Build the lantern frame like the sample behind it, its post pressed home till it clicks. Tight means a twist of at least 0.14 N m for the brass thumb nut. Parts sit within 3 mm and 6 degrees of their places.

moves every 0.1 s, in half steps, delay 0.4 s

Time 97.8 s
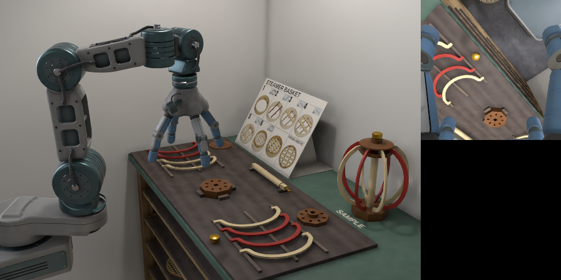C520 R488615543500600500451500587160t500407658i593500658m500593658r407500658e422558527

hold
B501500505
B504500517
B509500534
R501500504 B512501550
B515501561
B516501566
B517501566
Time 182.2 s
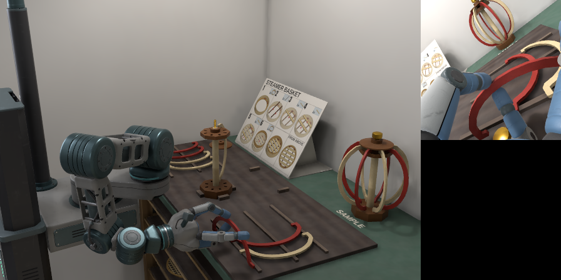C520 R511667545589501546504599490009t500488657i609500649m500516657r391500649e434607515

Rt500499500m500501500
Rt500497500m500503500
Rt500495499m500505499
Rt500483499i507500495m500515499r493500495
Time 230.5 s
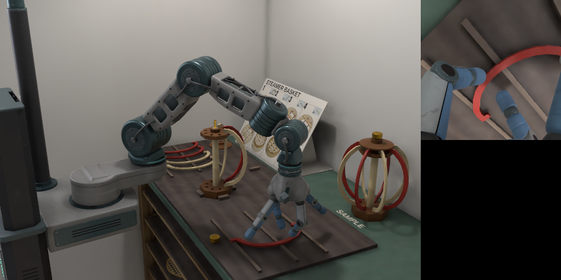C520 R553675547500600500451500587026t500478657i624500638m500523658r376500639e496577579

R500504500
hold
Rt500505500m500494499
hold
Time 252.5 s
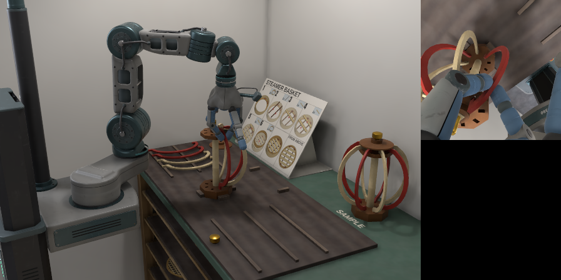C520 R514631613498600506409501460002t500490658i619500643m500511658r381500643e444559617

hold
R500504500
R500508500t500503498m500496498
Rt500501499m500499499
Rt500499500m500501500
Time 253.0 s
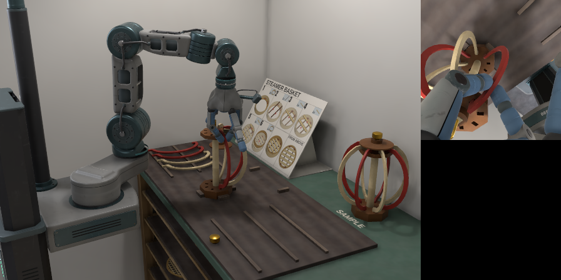C520 R514632613498600506409501460002t500490658i619500643m500511658r381500643e444559617

Rt500497500m500503500
Rt500495500m500505500
Rt500487499i503500498m500512499r497500498
Rt500490499i504500496m500509499r496500496
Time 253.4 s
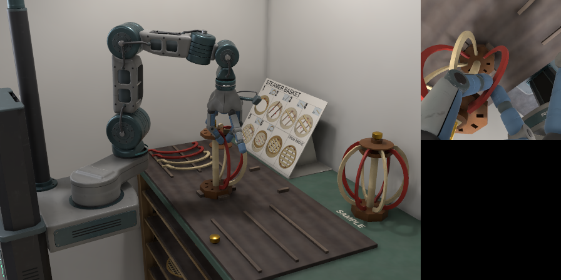C520 R513633613498600506409501460004t500489658i619500643m500512658r381500643e444559617

Ri504500496r496500496
Rt500499500i503500497r497500497
Ri502500498r498500498
R500498500
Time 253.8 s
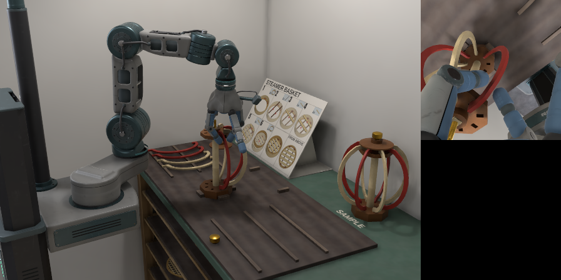C520 R513633613498600506409501460023t500478657i620500641m500521658r380500641e444559617

R500486500498500500500
R500472500497498497500
R498454501496484489500
R498440501498468483500
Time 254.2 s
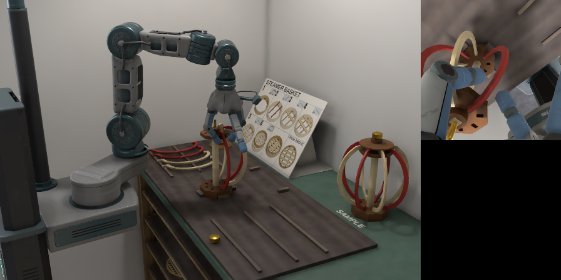C520 R513633613498600506409501460026t500477657i623500639m500523657r377500639e444559617

R496432499499454477500
R497434497502448474500
R497450497501460480500
R499472498499474487500
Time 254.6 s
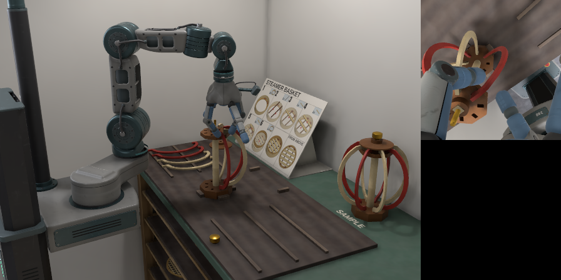C520 R514626613503600504412505452026t500477657i624500639m500523657r376500638e441558617

R502490500501488494500
R500498500
hold
hold
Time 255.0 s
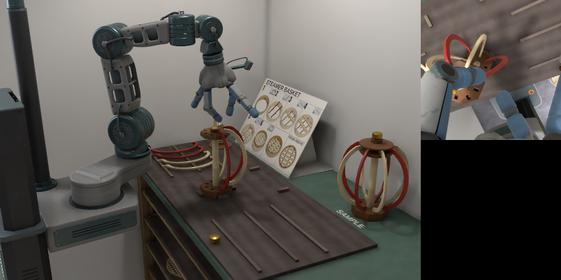C520 R513613613519598506435517426026t500477657i624500638m500523657r376500638e434559619

hold
R502500500498498500500
R505500505498492500500
R507500512498484500500
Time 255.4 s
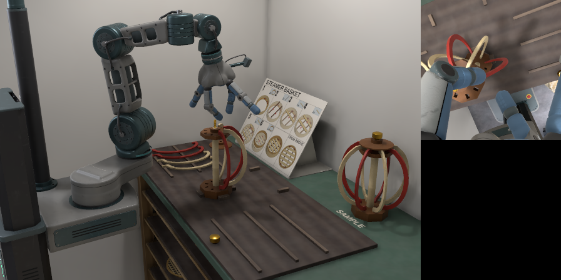C520 R513612613519598507436518425026t500477657i624500638m500523657r376500638e434559619

R513500515496476499500
R518500521495468497500
R520498529495460497500
R522498536493452496500
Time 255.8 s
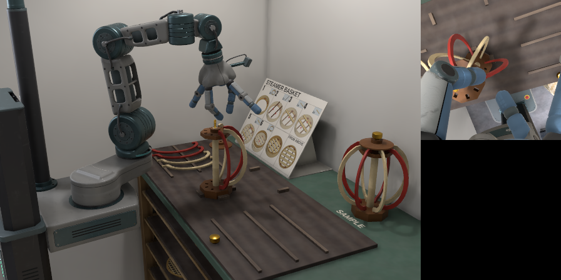C520 R514613614519598507439518423026t500477657i624500638m500523657r376500638e434559618

R525500541493444496500
R525500551491436494500
R526500557491430494500
R524502565489424493500e527498492
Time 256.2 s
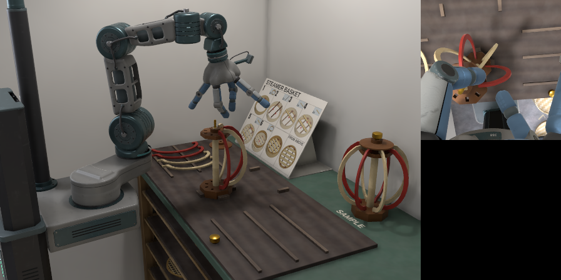C520 R517612619519598508461515409026t500477657i624500638m500523657r376500638e437559617

R522502571490418491500e527498492
R519502578490414491500e530500497
R511504587488410491500e533502501
R507504592488406489500e532504505
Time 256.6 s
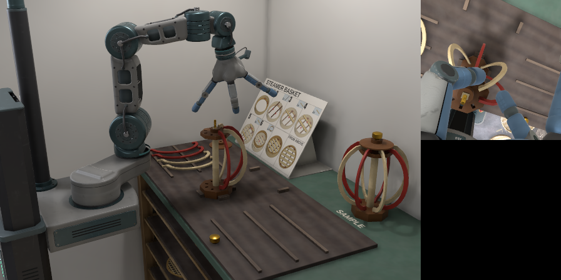C520 R523612630517598510510508401026t500477657i624500638m500523657r376500638e442558616

R500504597488402489500e530504511
R491506601489400487500e529502515
R482508603489400487500e525504516
R472506602489398487500e524504520
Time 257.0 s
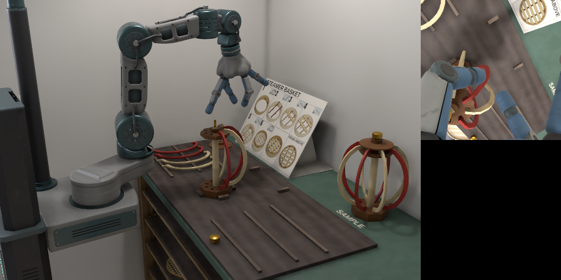C520 R527613648516598512568498427026t500477657i624500638m500523657r376500638e449558615

R462508600489398487500e521506523
R454508600491400488500e514506526
R447508596491402488500e512506527
R440510591491404488500e508506529
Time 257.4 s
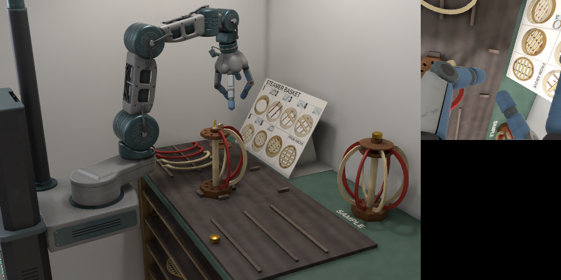C520 R524614669515598514599486492026t500477657i624500638m500523657r376500638e456559619

R433512583493408486500e502508527
R429510574493412486500e498508524
R427508567493416488500e496508526
R427508559494422488500e492508525
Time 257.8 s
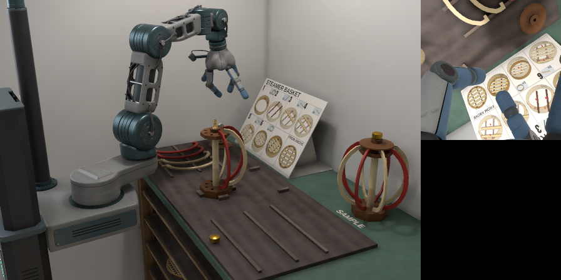C520 R514616690513598516576480562026t500477657i624500638m500523657r376500638e460561625

R429510551494428488500e491508521
R430508543494434490500e489508520
R436506536496442493500e490506518
R442508530496450493500e489506514
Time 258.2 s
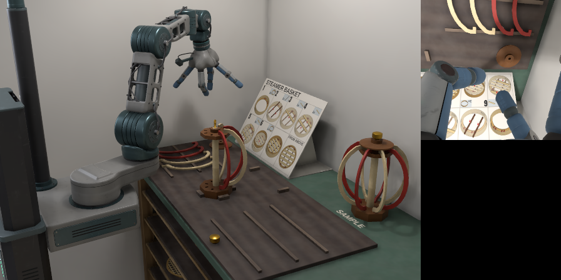C520 R498618708511598518515481597026t500477657i624500638m500523657r376500638e459563632

R452506522497458493500e489506510
R459504515499464496500e494504507
R468504513499474496500e495504505
R478502507499482498500
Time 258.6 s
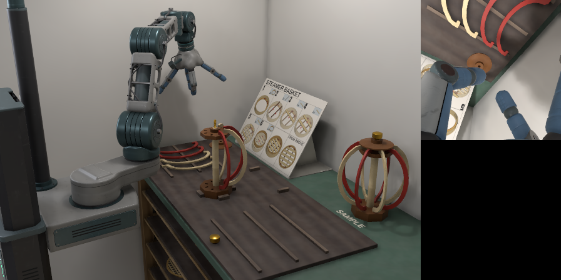C520 R484620716510598518471486594026t500477657i624500638m500523657r376500638e456564636

R489500504
R498500501500498500500
hold
hold
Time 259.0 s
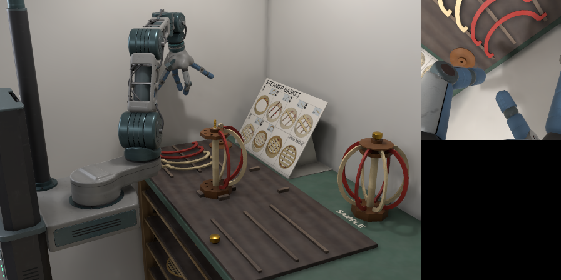C520 R477621719509598519451488586026t500477657i624500638m500523657r376500638e455565638

R500514498498500501500
R500530500495500503500
R501558502489500504500
R501582502486500507500
R501606504484500508500
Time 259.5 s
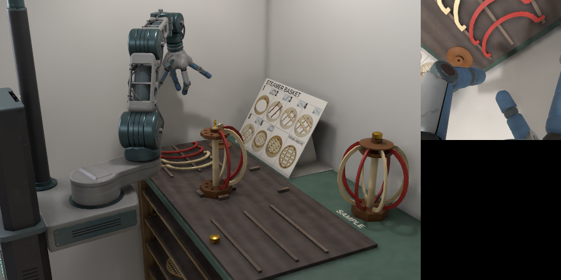C520 R476621719509598519450488586026t500477657i624500638m500523657r376500638e455565638

R504616501481500510500
R501612502486500507500
R500600502491500504500
R500590498495500503500
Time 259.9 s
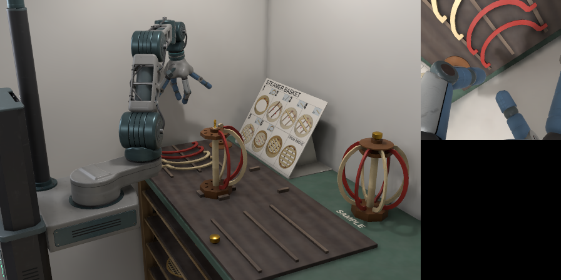C520 R476636720505599510450494587026t500477657i624500638m500523657r376500638e458570644

R500584498
R500564500
R500540500
R500518500
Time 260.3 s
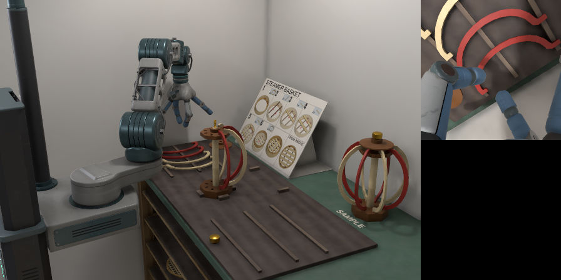C520 R476659720501600500451500587026t500477657i624500638m500523657r376500638e461577652

hold
hold
hold
hold
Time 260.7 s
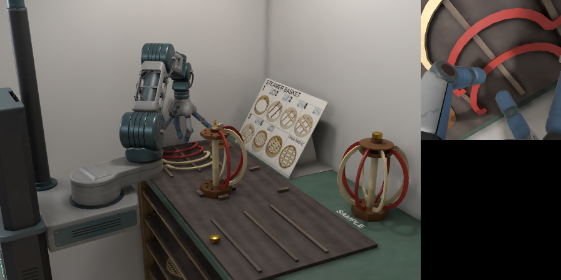C520 R476671720500600500451500587026t500477657i624500638m500523657r376500638e462579654

R503512497
R505524495
R506536493
R505542495500502500500
R503538497
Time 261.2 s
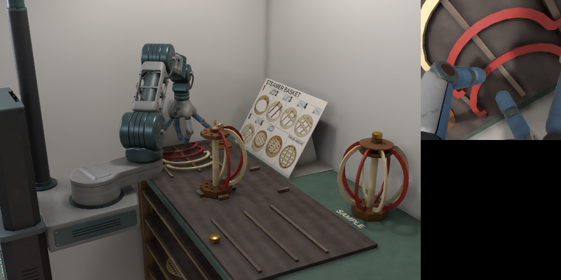C520 R476671720500600500451500587026t500477657i624500638m500523657r376500638e462579654

R500528498
R500516500
hold
R500500500
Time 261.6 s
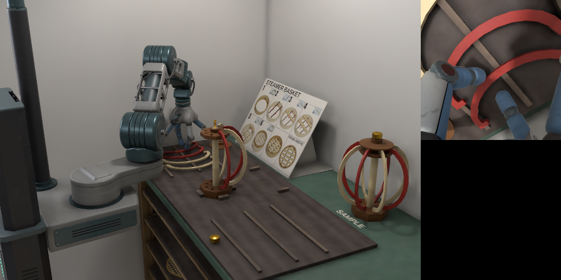C520 R477679719500600500451500587026t500477657i624500638m500523657r376500638e463582656

Rt500505500m500495500
hold
Rt500505500
Rt500505500m500495500
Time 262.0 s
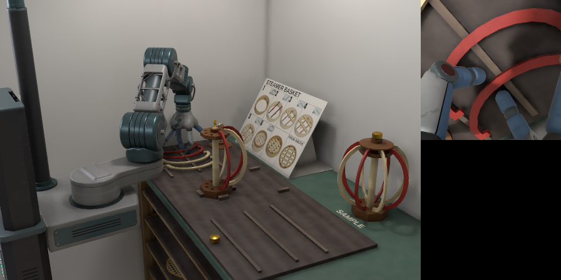C520 R477682718500600500451500587026t500477657i624500638m500523657r376500638e463583657

Rt500505500m500495500
Rt500505500m500495500
Rm500498500
Rt500503498i499500501m500496497r502500501
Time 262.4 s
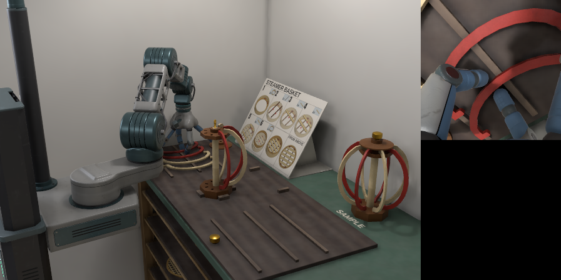C520 R477682718500600500451500587015t500484658i624500638m500518657r376500638e463583657

Ri497500503m500494496r506500506
Rt500505498i495500505m500492497r507500506
Ri495500505r506500505
Ri496500504m500493498r506500504
Rr506500504
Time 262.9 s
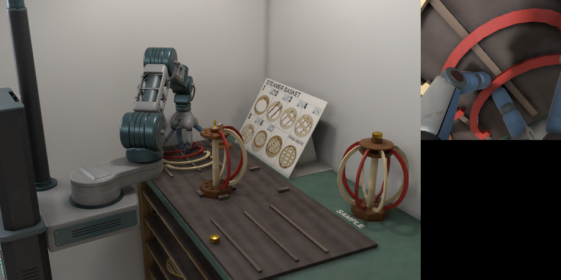C520 R477682718500600500451500587010t500487658i624500639m500516658r377500639e463583657

R500498500i498500502r506500504
R500486500
R500470500
R500448498
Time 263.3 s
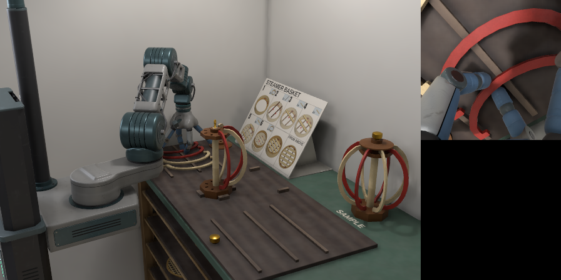C520 R477682718500600500451500587009t500487658i618500643m500515658r384500645e463583657

R499434496500496500500
R491430486501486496500
R482432473502472492500
R466438451501450486500
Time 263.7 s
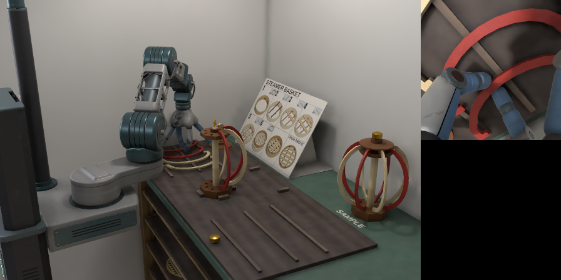C520 R477678718500600500451500587009t500487658i616500645m500515658r390500649e463580655

R454444432501432478500
R447450418498422467500
R448456414496418456500
R457468422493430449500
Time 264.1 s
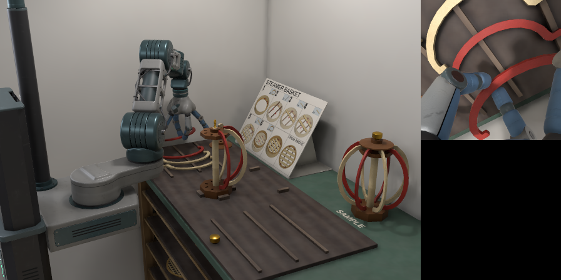C520 R475663714504600502439501579009t500487658i616500645m500515658r390500649e458572645

R468478435493446449500
R479488456493464459500
R488494471495478468500
R491498477496486474500
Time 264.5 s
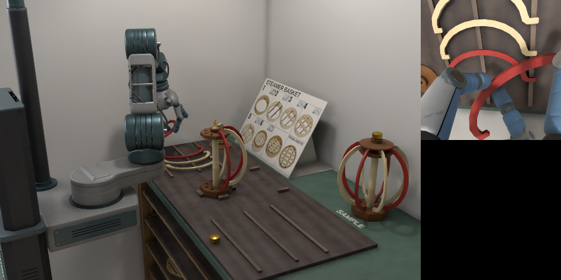C520 R465654700523597508410518540009t500487658i616500645m500515658r390500649e451563629

R489500479496486472500
R483506469494480457500
R478512462493476443500
R475520465492478437500
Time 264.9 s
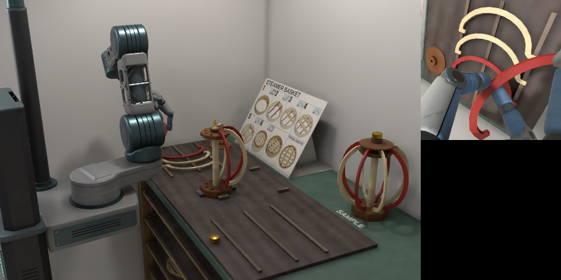C520 R461650690548587515412546512009t500487658i616500645m500515658r390500649e444560623

R475530474494484437500e360556554
R476540480496488437500e342584553
R477550484500492438500
R478556491502494441500
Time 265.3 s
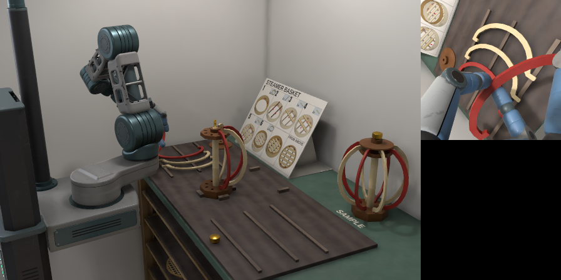C520 R458651683572566522433574496009t500487658i616500645m500515658r390500649e426563630

R479556493501498445500
R487544493500500457500
R493530494499500471500
R499514498499500487500e470544507
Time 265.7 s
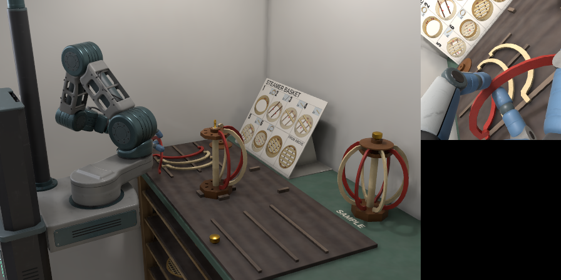C520 R454658679590533527469594490009t500487658i616500645m500515658r390500649e400579638

Re485510505
hold
hold
R500500498500500500500
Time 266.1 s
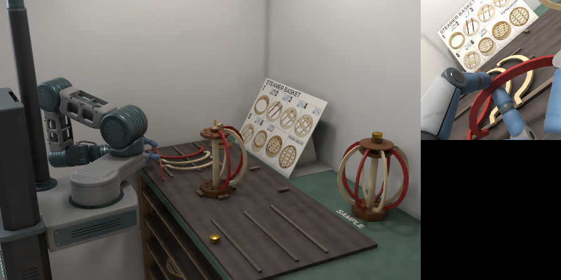C520 R450667678596501528502599490009t500487658i616500645m500515658r390500649e376608645

hold
R500500500
R500504502498500501500
R501510502495500503500
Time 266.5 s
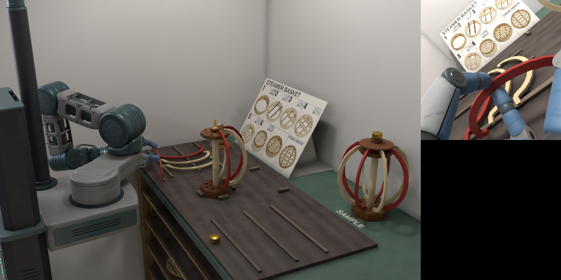C520 R450667678596501528502599490009t500487658i616500645m500515658r390500649e376608645

R502512500495500503500
R500510498t500503499m500494497
R500504500t500501500m500498499
Rt500499500m500501500
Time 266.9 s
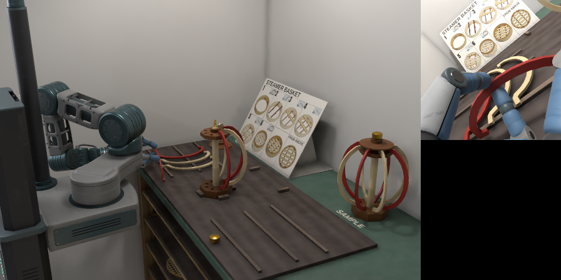C520 R450667678596501528502599489009t500487658i616500645m500515658r390500649e376608645

Rt500497499m500504500
Rt500495499m500505500
Rt500483499i504500497m500515500r493500495
Rt500486500i506500495m500512500r490500493
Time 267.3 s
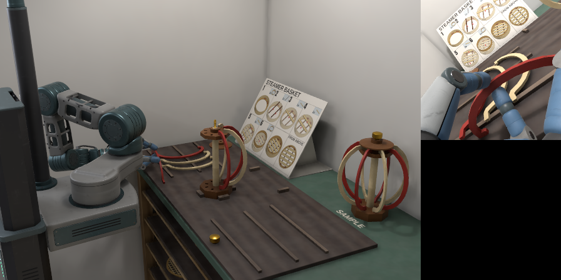C520 R450669678596503528501599487010t500486659i616500645m500515658r390500649e376609645

Rt500491500i506500495m500508499r490500492
Ri505500496r492500494
Ri503500497r495500496
R500500500500500502500r497500497
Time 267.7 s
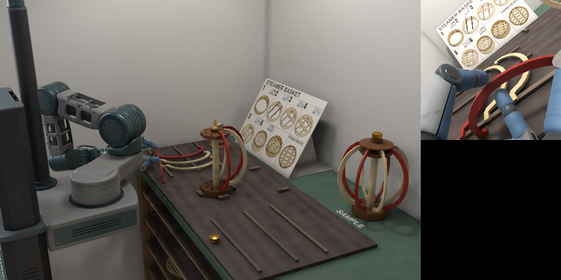C520 R450669678596503528501599487031t500475658i618500644m500525658r387500647e376608645

R498498500498500510500
R497494497497500522500r499500499
R497490497492500541500
R496486499489502557500
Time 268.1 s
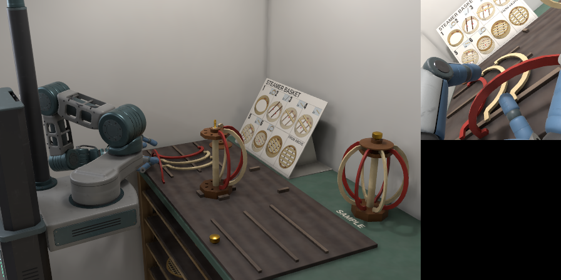C520 R450669678596503528501599487040t500470658i623500639m500529657r377500639e376608645

R497486503485506564500
R501486506481508563500
R504488511480508559500
R503490513481508553500
